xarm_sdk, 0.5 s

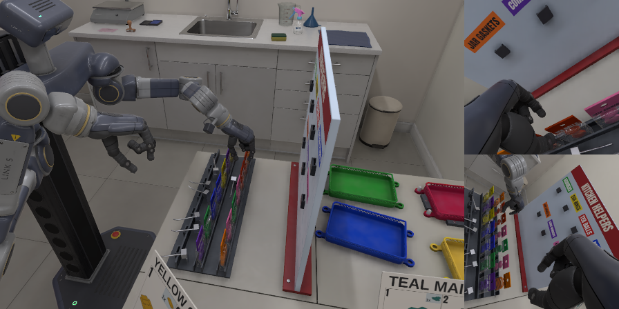R 427 -262 391, 29 0 -96, 55 82 17, 15, tips 15 25 125, 15 67 126, 6 43 75, -10 40 66, -21 39 59. L 584 106 144, 5 1 -100, -99 -8 -5, 15, tips 15 -25 124, 15 -68 126, 6 -43 74, -10 -40 66, -21 -39 60. Base. Camera 705 -726 788, -15 78 -60, 98 18 0
right.set_servo_cartesian([426.7, -261.5, 390.6, 170.0, 13.6, 143.7])
right.set_gripper_position(137)
right.move_thumb(14.6, 25.0, 124.6)
right.move_index(15.3, 67.4, 125.6)
right.move_middle(6.1, 43.5, 74.6)
right.move_ring(-10.1, 40.3, 65.8)
right.move_little(-21.5, 38.9, 59.4)
left.set_servo_cartesian([584.2, 105.6, 143.8, -176.9, 0.2, -85.1])
left.set_gripper_position(135)
left.move_thumb(14.7, -25.4, 124.2)
left.move_index(15.1, -67.8, 125.7)
left.move_middle(6.2, -43.5, 74.4)
left.move_ring(-9.7, -40.1, 66.3)
left.move_little(-21.5, -39.1, 60.0)
base.move(0.0, 0.0, 0.0)

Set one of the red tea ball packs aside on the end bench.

right.set_servo_cartesian([426.6, -261.4, 390.6, 170.1, 13.6, 143.7])
right.set_gripper_position(136)
right.move_thumb(14.7, 24.8, 124.7)
right.move_index(15.1, 67.9, 125.6)
right.move_middle(6.0, 43.4, 74.6)
right.move_ring(-10.1, 40.4, 65.6)
right.move_little(-21.2, 39.3, 59.2)
left.set_servo_cartesian([585.5, 104.9, 120.8, -177.0, 0.3, -85.1])
left.set_gripper_position(136)
left.move_thumb(14.8, -24.9, 124.4)
left.move_index(14.8, -68.2, 125.7)
left.move_middle(6.2, -43.4, 74.4)
left.move_ring(-9.7, -40.0, 66.3)
left.move_little(-21.3, -39.1, 60.1)
base.move(0.0, 0.1, 0.0)
